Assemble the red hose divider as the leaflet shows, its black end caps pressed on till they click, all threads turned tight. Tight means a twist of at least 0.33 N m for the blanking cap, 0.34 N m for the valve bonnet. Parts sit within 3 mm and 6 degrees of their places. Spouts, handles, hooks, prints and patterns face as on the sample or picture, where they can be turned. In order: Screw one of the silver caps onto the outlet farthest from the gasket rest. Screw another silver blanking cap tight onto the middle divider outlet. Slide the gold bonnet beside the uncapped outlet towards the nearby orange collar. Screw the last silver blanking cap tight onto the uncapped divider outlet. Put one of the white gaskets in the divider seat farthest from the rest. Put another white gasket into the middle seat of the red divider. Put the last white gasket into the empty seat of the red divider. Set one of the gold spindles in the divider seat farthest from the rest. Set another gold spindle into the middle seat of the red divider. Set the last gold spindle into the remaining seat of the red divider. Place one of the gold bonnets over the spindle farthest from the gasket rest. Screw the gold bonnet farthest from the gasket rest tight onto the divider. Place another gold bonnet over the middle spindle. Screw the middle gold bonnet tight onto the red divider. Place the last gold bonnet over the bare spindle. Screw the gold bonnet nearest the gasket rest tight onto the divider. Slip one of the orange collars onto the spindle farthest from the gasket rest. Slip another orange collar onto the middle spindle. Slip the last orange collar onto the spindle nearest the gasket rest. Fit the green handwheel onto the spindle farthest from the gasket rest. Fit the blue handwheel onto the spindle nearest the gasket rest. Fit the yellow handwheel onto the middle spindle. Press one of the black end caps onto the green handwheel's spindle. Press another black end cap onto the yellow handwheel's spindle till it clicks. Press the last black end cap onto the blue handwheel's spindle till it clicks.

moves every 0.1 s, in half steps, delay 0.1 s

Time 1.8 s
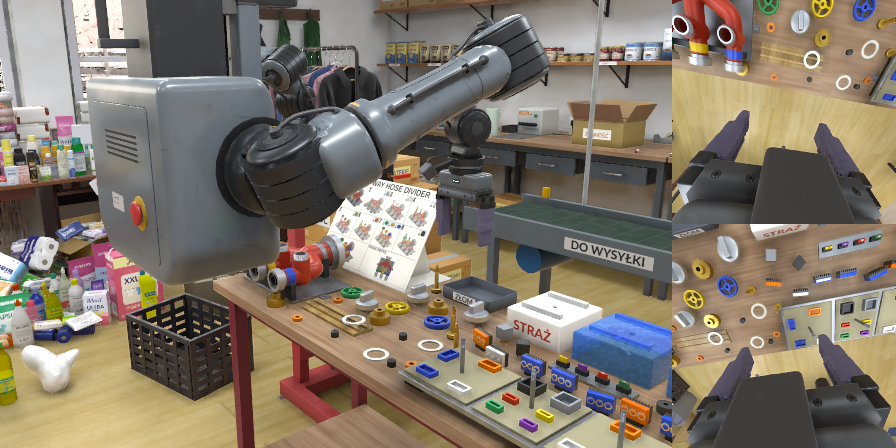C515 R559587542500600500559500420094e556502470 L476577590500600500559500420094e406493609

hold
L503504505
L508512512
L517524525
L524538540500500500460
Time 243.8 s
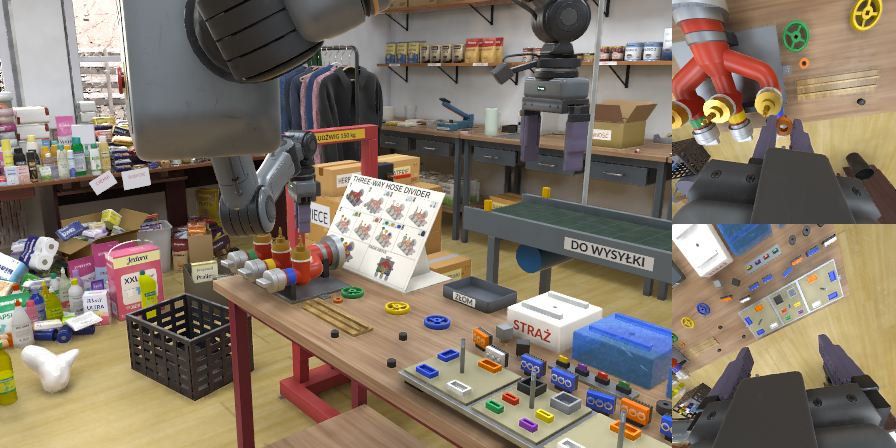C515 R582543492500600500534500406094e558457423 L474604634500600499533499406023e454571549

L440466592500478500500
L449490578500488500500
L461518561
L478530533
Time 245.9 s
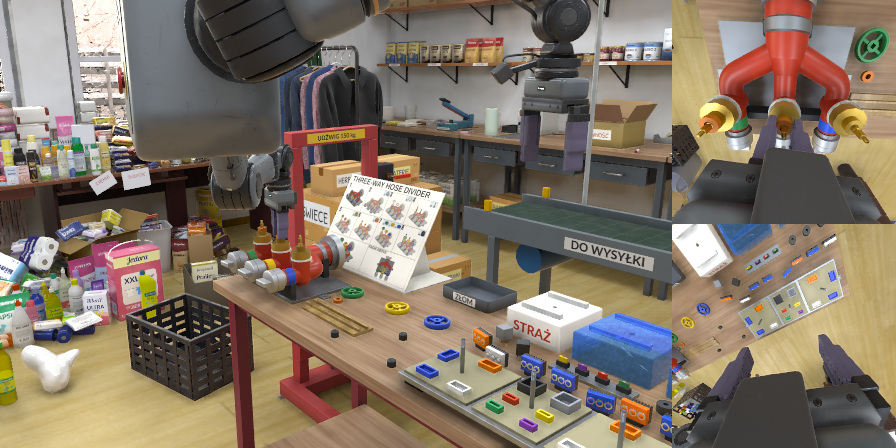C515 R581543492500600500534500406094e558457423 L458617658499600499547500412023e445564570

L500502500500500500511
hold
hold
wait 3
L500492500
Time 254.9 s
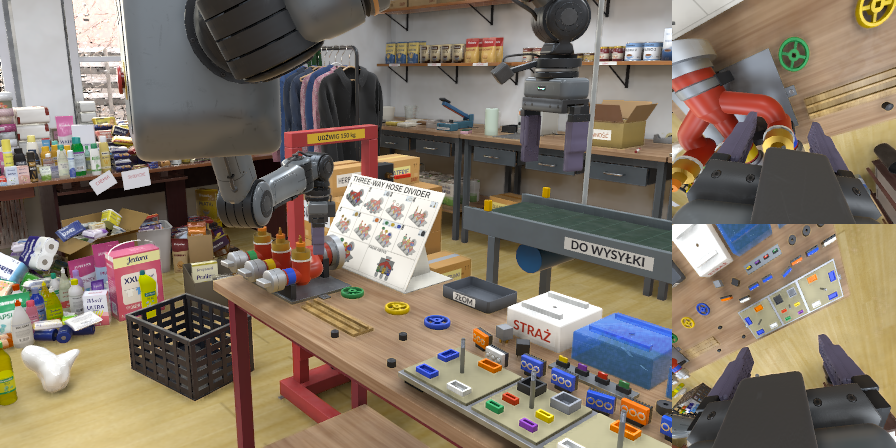C515 R582543492500600500534500406094e558457423 L487623639499600500500500400074e451570555

L582578504501580497500
L571570503501566497500
L555558502501546497500
L534544501501524497500
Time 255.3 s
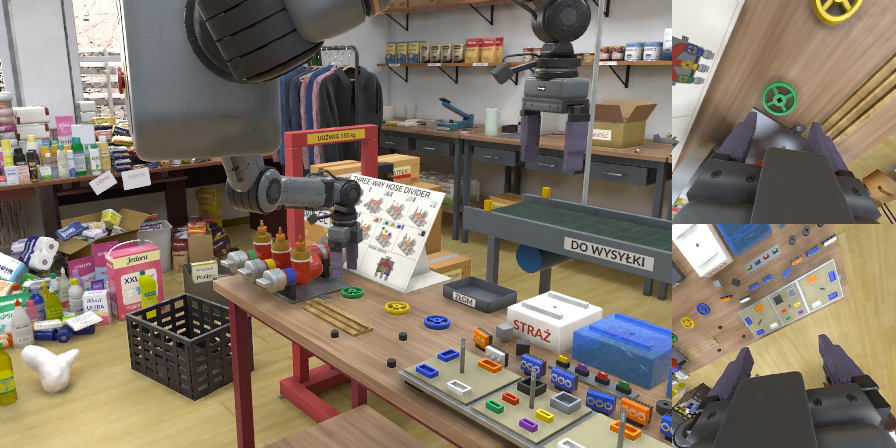C515 R582543492500600500534500406094e558457423 L503639639499600500449499414074e455565566

L518530500502508499500
L507514501
hold
hold
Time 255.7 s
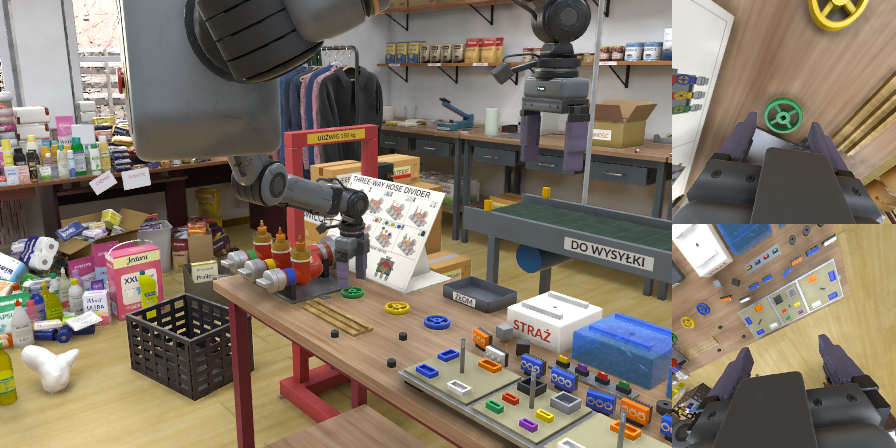C515 R581543492500600500534500406094e558457423 L507644640500600500443500418074e457561571

hold
L500510500
L500518500
L500526500
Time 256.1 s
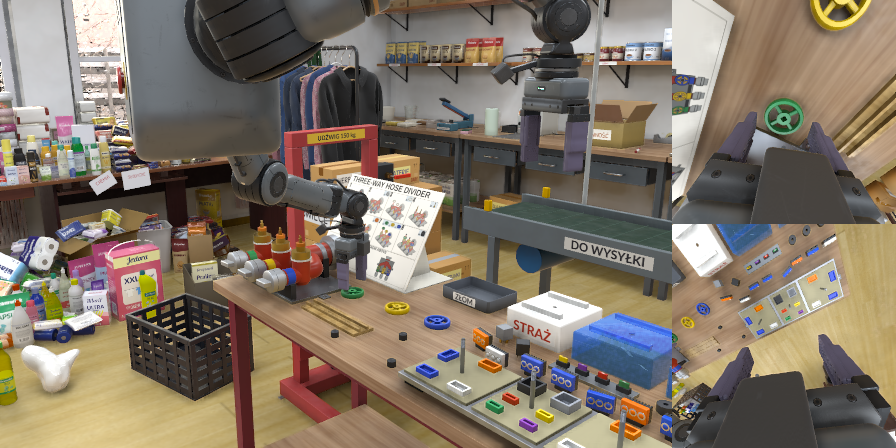C515 R581543492500600500534500406094e558457423 L507646640500600500443500418074e458561571

L500532500
L500528500
L501518502
L500510500
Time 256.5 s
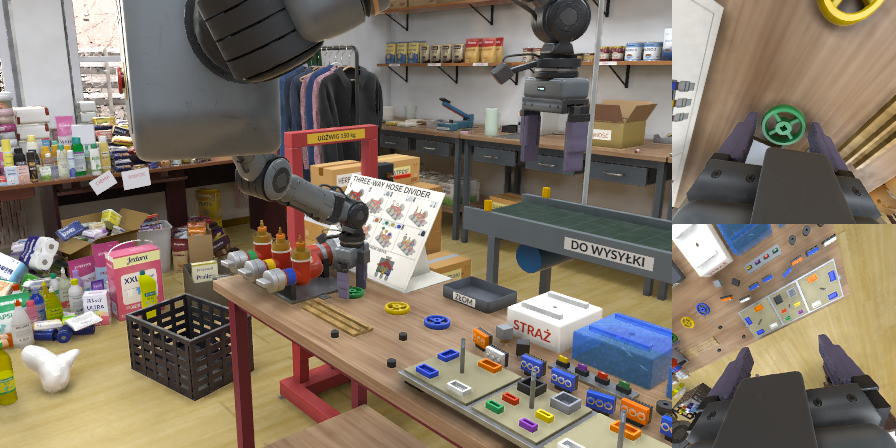C515 R581543492500600500534500406094e558457423 L507652640500600500443500418074e459559574

hold
hold
L500500500500500500460
L500500500500500500460
L500500500500500500460
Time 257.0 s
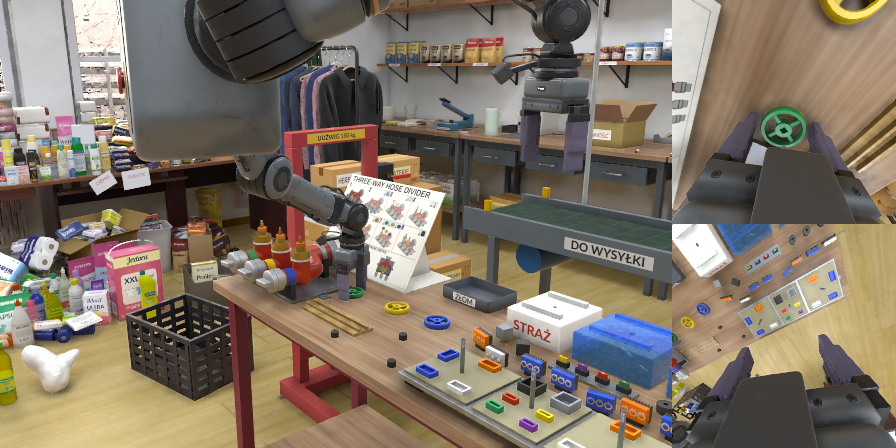C515 R581543492500600500534500406094e558457423 L507653640500600500443500418074e460558574

L500500500500500500460
L500500500500500500460
L500500500500500500490
L500500500500500500490
L500500500500500500490
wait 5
L500486500
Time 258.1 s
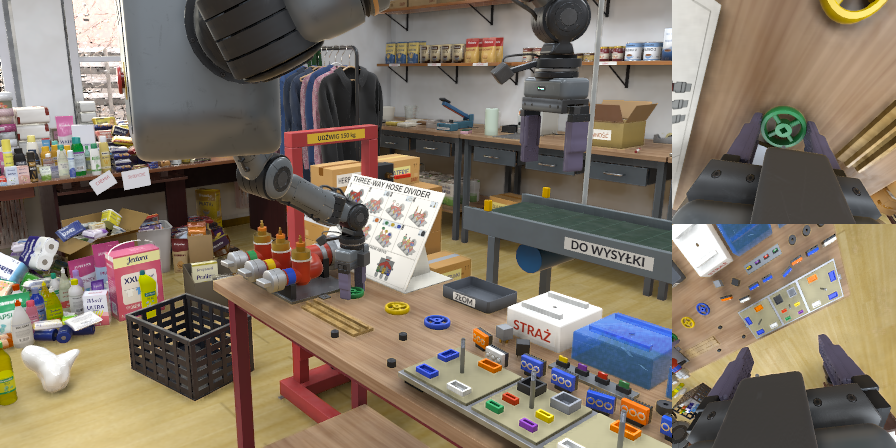C515 R581543492500600500534500406094e558457423 L507653640500600500443500418060e460558574

L500470500
L501444502
L501416502499498498500
L497394504498490501500
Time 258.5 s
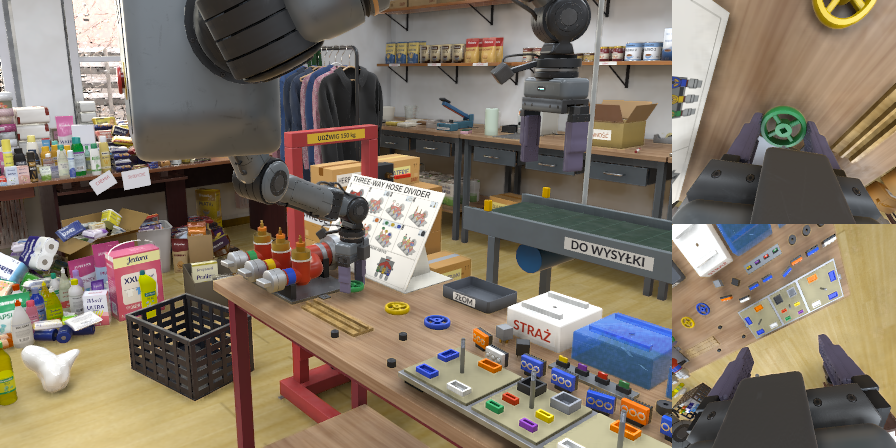C515 R581543492500600500534500406094e558457423 L507646640500600501443500418060e458561571

L490384507498482501500
L469390519500480500500
L443406535500480500500
L418432551498478501500
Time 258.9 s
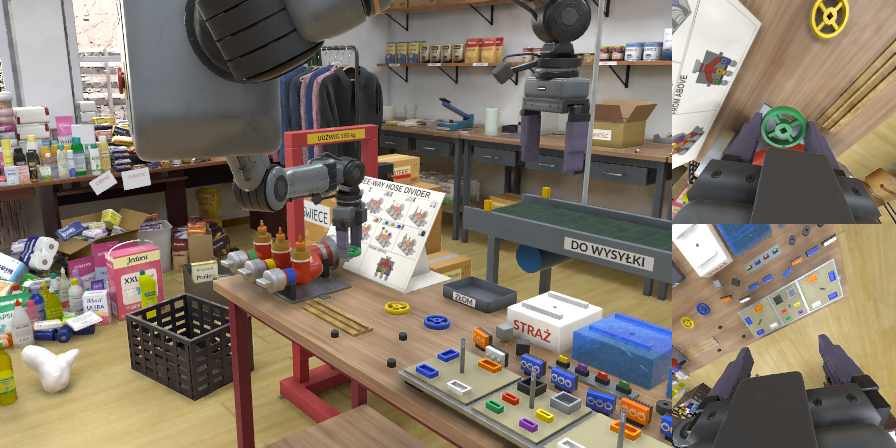C515 R582543492500600500534500406094e558457423 L504622642500600501453501412060e459564565

L405456560498478501500
L399468563501478502500
L397472562501478502500
L397474562500478500500
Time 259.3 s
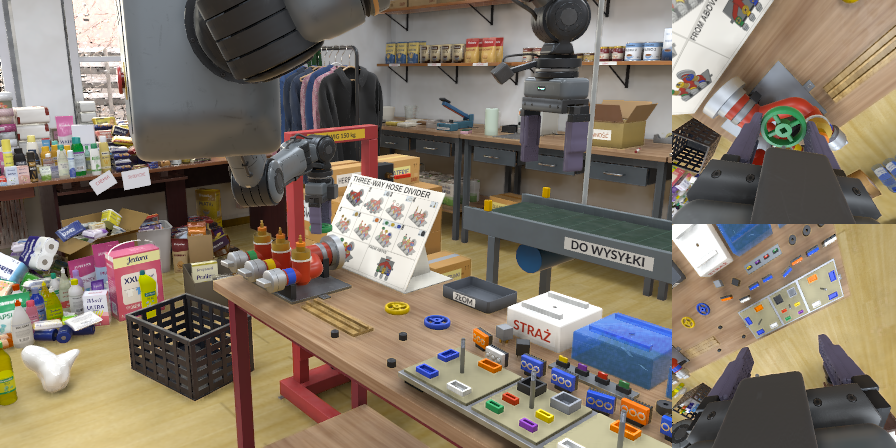C515 R581543492500600500534500406094e558457423 L484610654500600500468500405060e456562571

L396472565500478500500
L398472564501480502500
L399474563503480501500
L409486556503486501500
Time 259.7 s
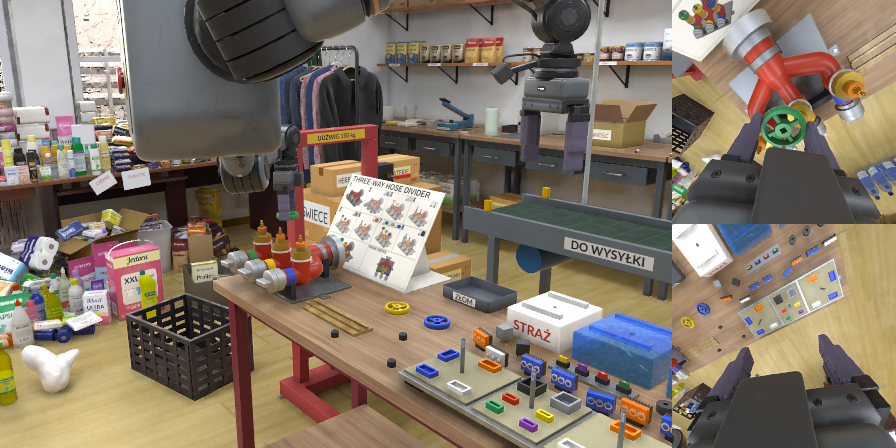C515 R581543492500600500534500406094e558457423 L460604668500600500484500401060e447556581

L424500544500494500500
L455514527500498500500
L481522512e489496505
L496518502
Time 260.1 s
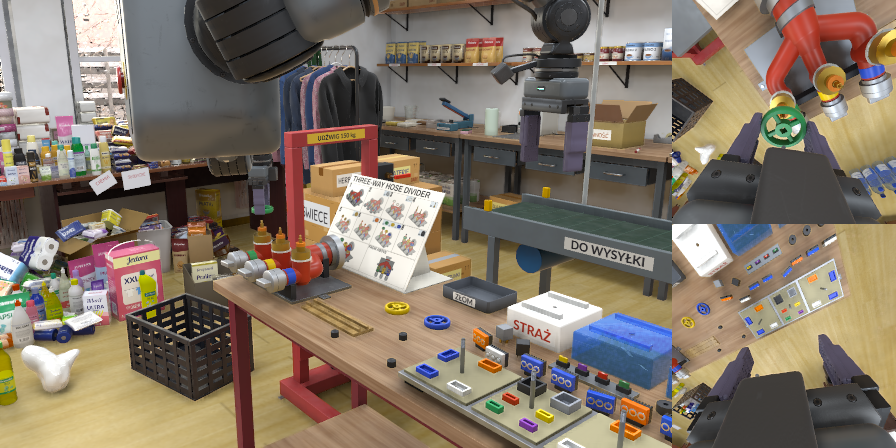C515 R581543492500600500534500406094e558457423 L444604678500600500491500400060e439549589

hold
hold
hold
L502510499500498500500
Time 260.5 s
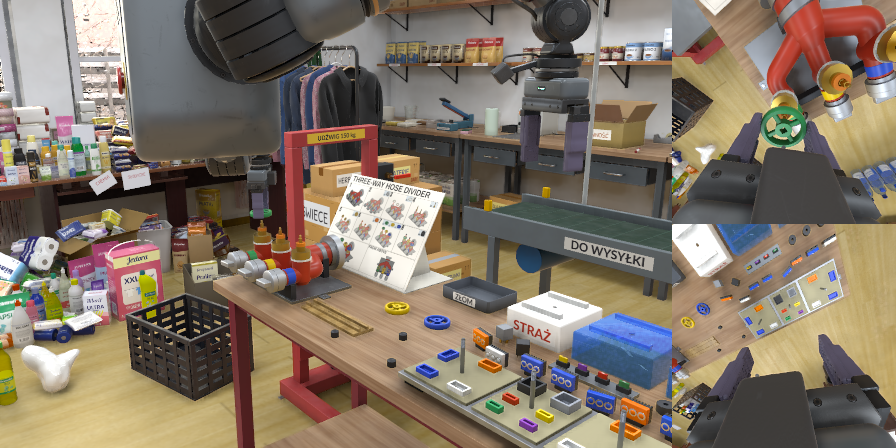C515 R581543492500600500534500406094e558457423 L443606678500600501491501400060e438549589

L503522501
L500530500
L501530502
L500526500
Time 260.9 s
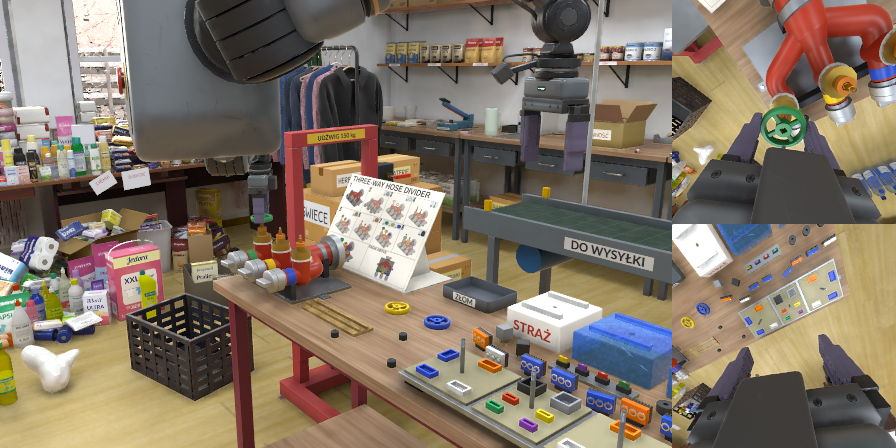C515 R581543492500600500534500406094e558457423 L444611678500600500492500400060e438549589

L500520500
hold
L500502500
hold
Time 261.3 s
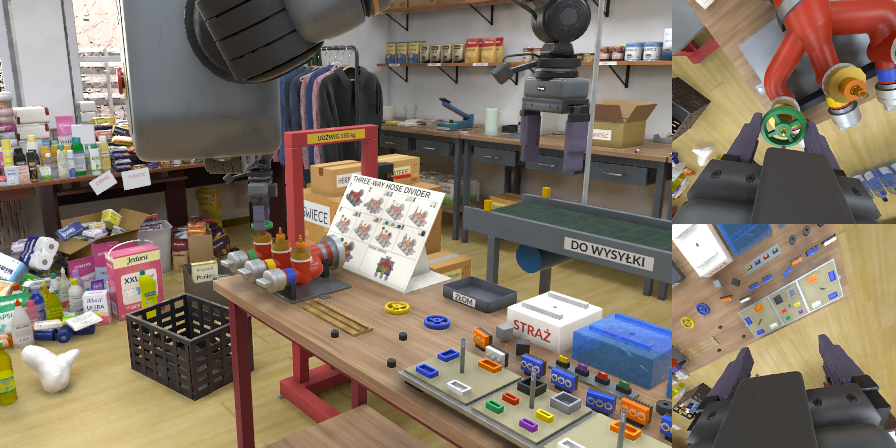C515 R581543492500600500534500406094e558457423 L444615678500600501492501400060e437548590

hold
L500502500500500500511
hold
hold
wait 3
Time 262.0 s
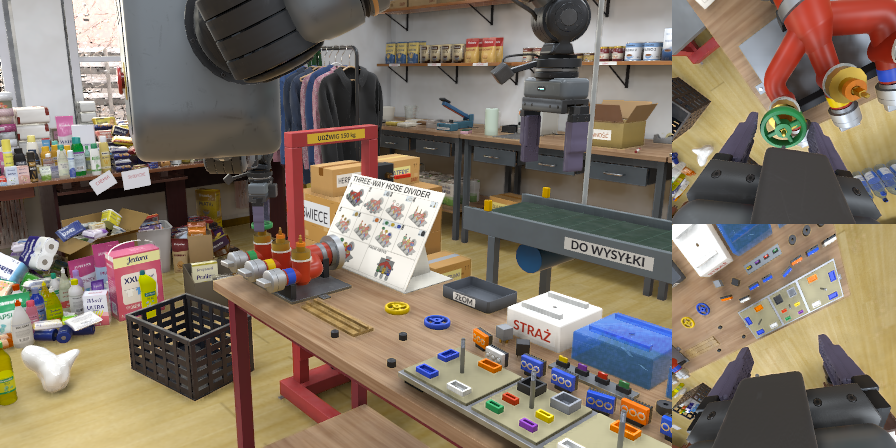C515 R581543492500600500534500406094e558457423 L444615678500600500492500400071e437548590

L500492500
L500480500
L512464496
L533446490
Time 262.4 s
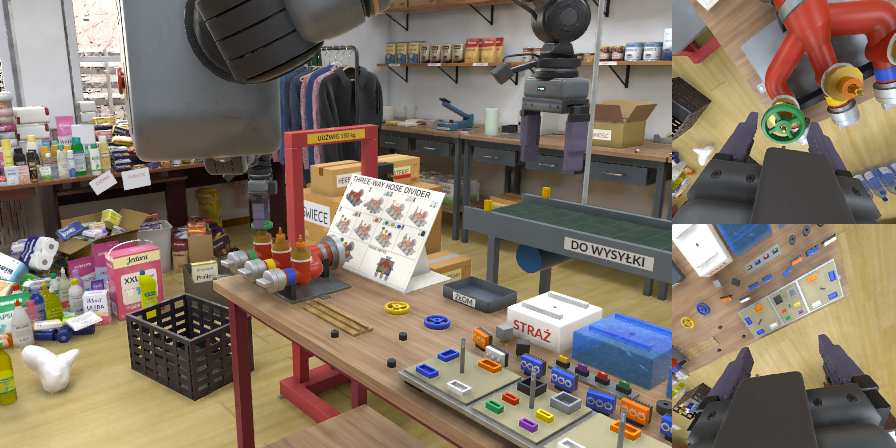C515 R581543492500600500534500406094e558457423 L444612678500600501492501400071e437549589

L563454483500504500500
L593484472498510501500
L612510465498518501503
L615522461500524500500
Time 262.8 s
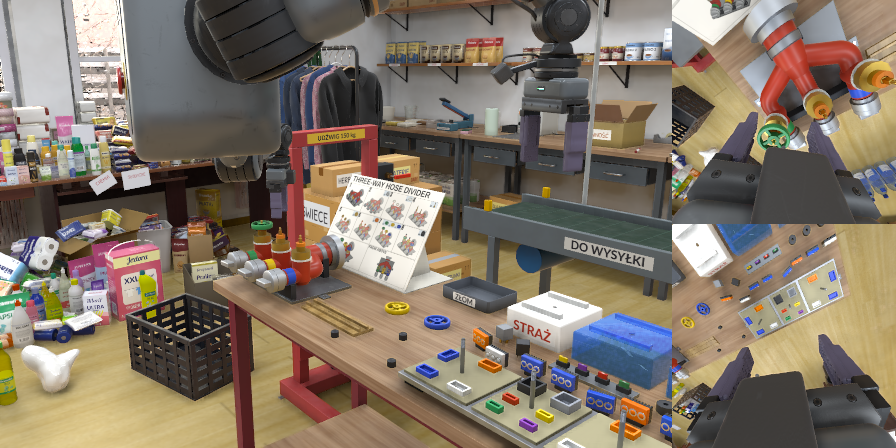C515 R581543492500600500534500406094e558457424 L460605673499600500487500401071e445552586

L610526457499528498500
L606528448499528498500
L601526439500528500500
L597528430500530500500
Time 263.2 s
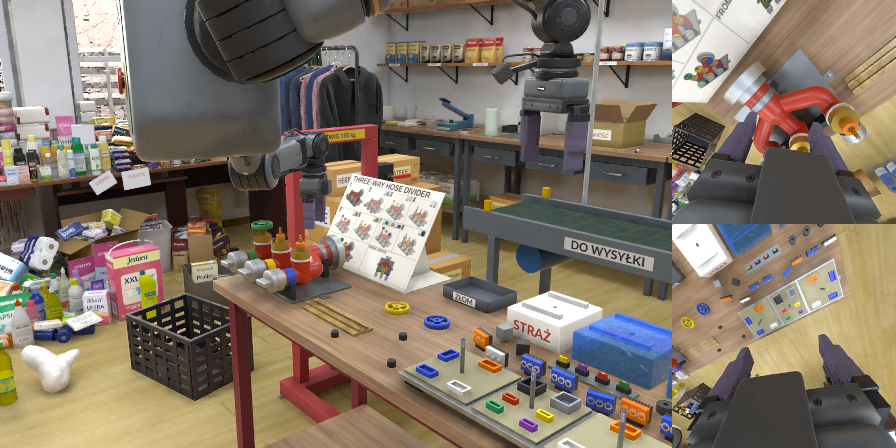C515 R581543492500600500534500406094e558457424 L485611663500600501466500406074e454556580

L593528425499530498500
L588528421499528498500
L584528416500528500500
L580528414500528500500
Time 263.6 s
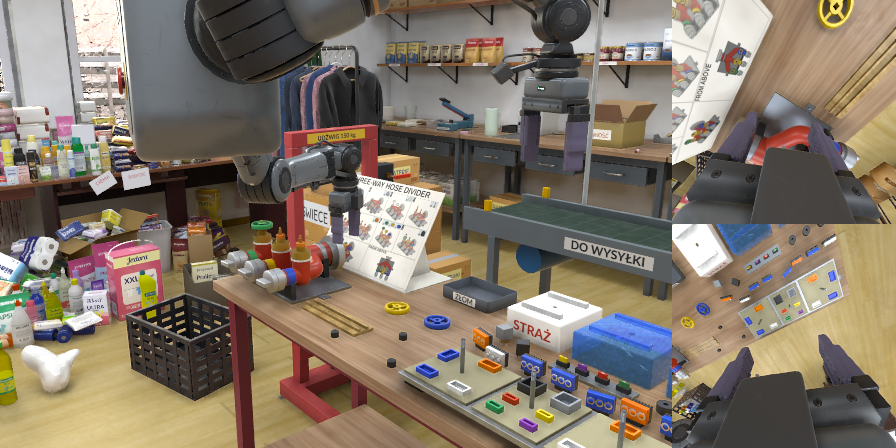C515 R581543492500600500534500406094e558457424 L505617645500600501446500416074e460561570

L579528412497528499500
L579526412497528499500
L579526412500528500500
L577528411500528500500
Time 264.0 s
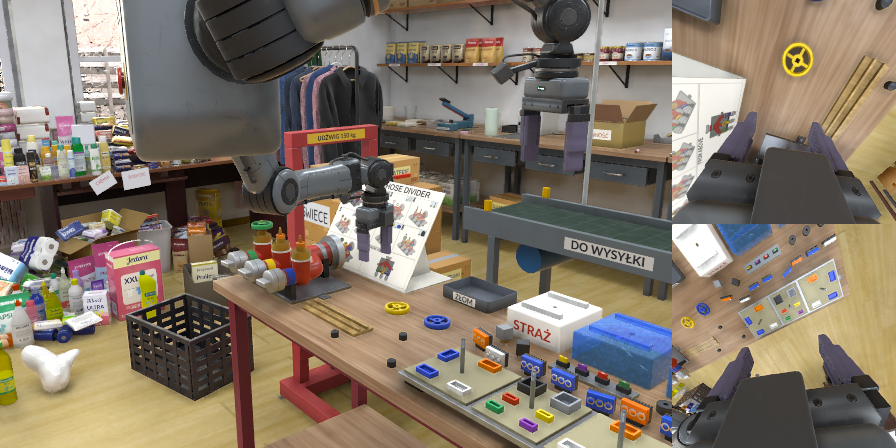C515 R581543492500600500534500406094e558457424 L523623626500600500429500430074e464565561

L578528410499528498500
L579526412499530498500
L579528412500528500500
L578530413500524500500
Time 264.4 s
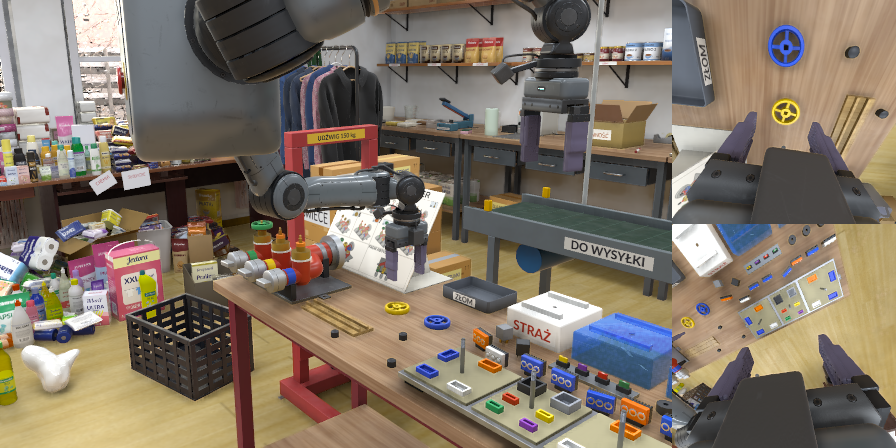C515 R581543492500600500534500406094e558457424 L541630605500600500415500448074e468565556

L568540422499518498500
L553554440
L532554464
L512542488
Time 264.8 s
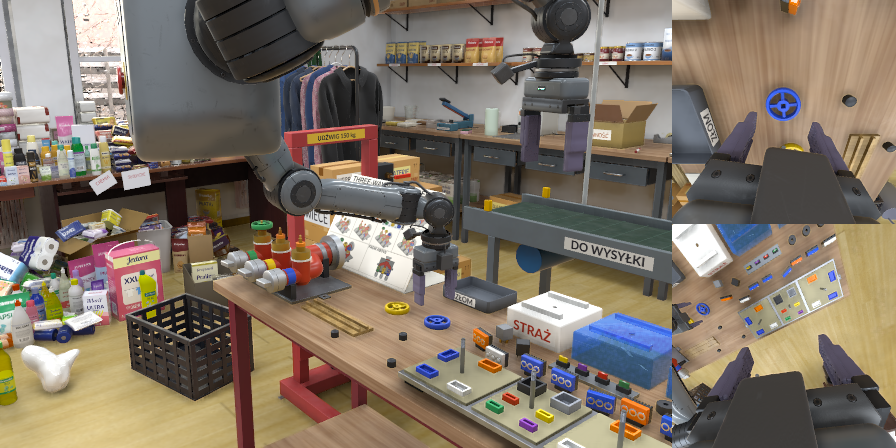C515 R582543492500600500534500406094e558457424 L554640590500600500410500457074e475562555

L502524499
L498510501
L500502500500500500500
L500500500
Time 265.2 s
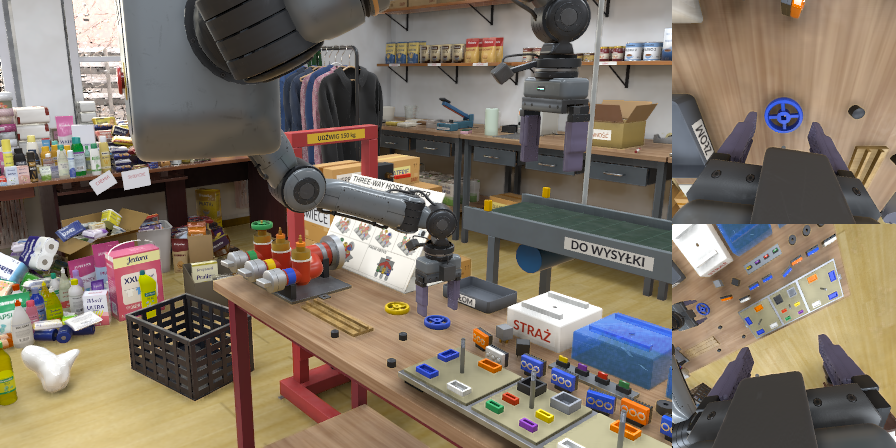C515 R581543492500600500534500406094e558457424 L555644589500600500410500457074e478561556

hold
L500504500
L500512500
L500522500
L501530502
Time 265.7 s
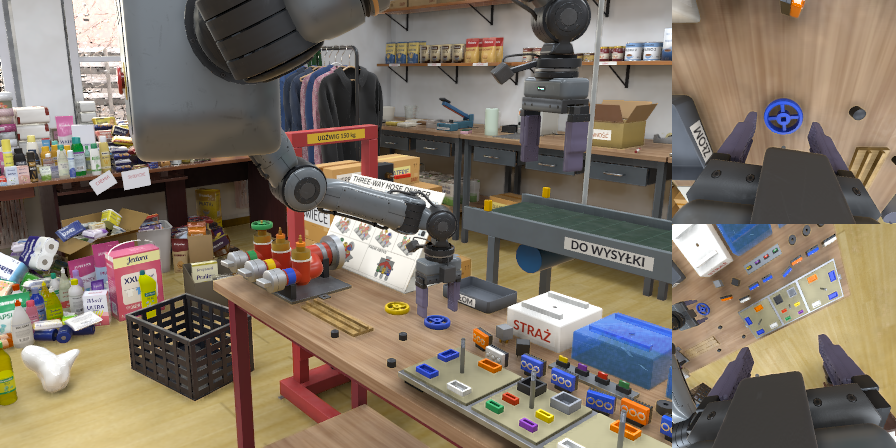C515 R581543492500600500534500406094e558457423 L555646589500600500410500457074e478560556

L500530500
L500522500
L500512500
hold
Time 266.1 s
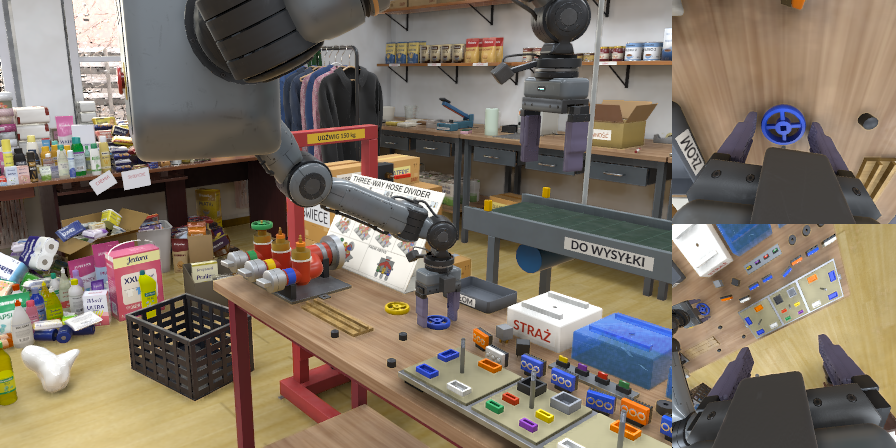C515 R581543492500600500534500406094e558457423 L555652589500600500410500457074e481558557

L498502501
L500502500500500500460
L500500500500500500460
L502500499500500500460
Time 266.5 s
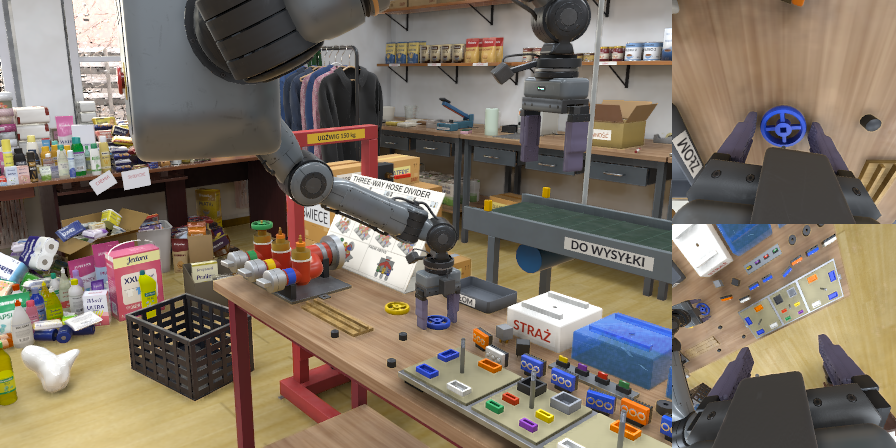C515 R581543492500600500534500406094e558457423 L555653589500600500410500457074e482558558

hold
L500500500
L500500500500500500460
L500500500500500500490
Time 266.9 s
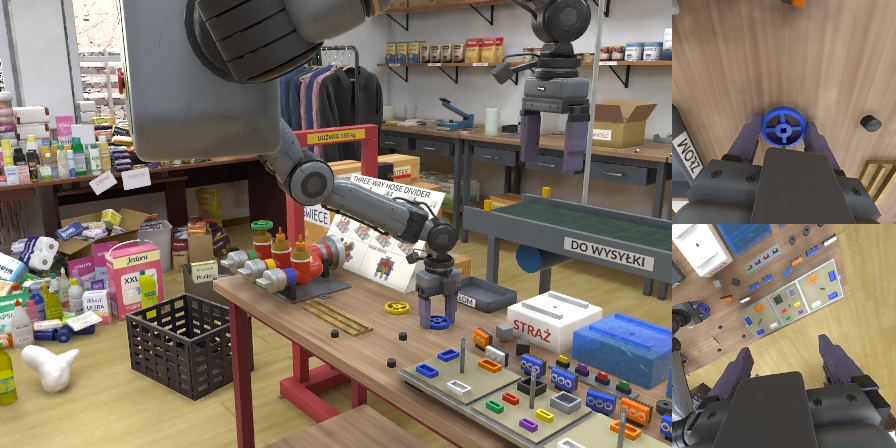C515 R581543492500600500534500406094e558457423 L555653589500600500410500457060e482558558

L500500500500500500490
L500500500500500500490
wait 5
L498488501
L495476503e479516490
L478462513
L459450525500496500500
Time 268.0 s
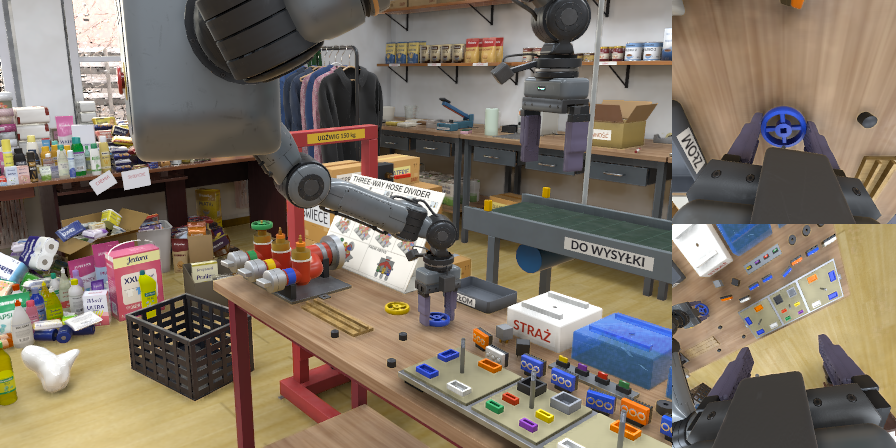C515 R581543492500600500534500406094e558457423 L555650589500600500410500457060e480560557

L435446541500480500500
L422448550498460501500
L414450551498450501500
L412450552500446500500
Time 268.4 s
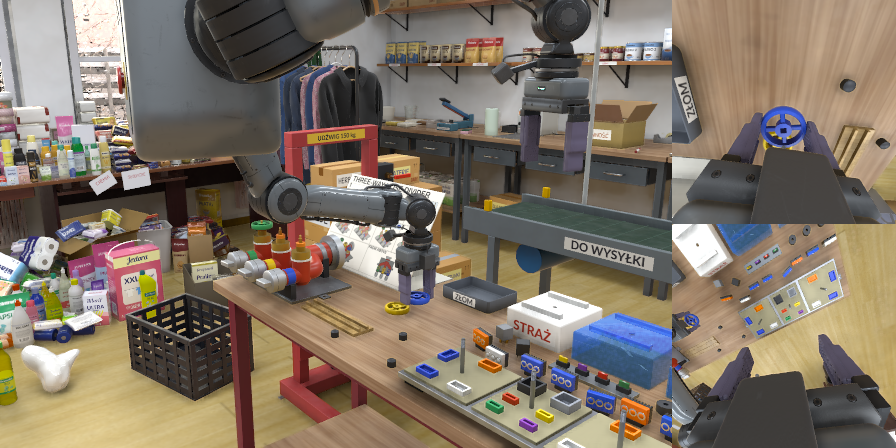C515 R581543492500600500534500406094e558457423 L542638597500600500418500443060e467567553

L412450552501442502500
L414452551499442503500
L415450553498444501500
L412450552500444500500
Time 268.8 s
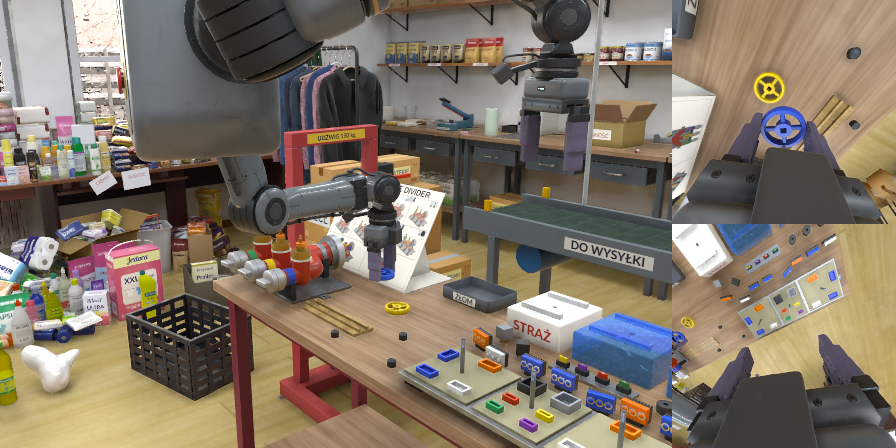C515 R581543492500600500534500406094e558457423 L522627609500600500449500414060e459571546

L414452551501442502500
L414452551501442502500
L415450553500444500500
L415450553500444500500
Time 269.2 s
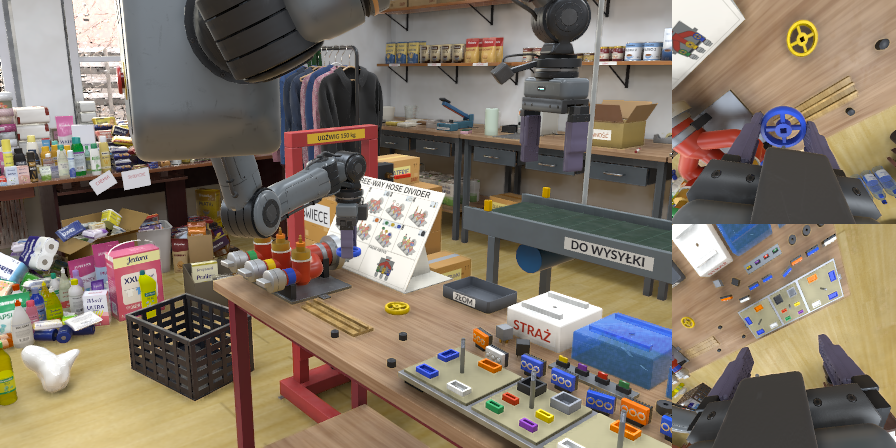C515 R581543492500600500534500406094e558457423 L502616621500600500491500400060e455572545

L415450553500444500500
L416454552498450501500
L425468546498470501500
L436486538501488502500
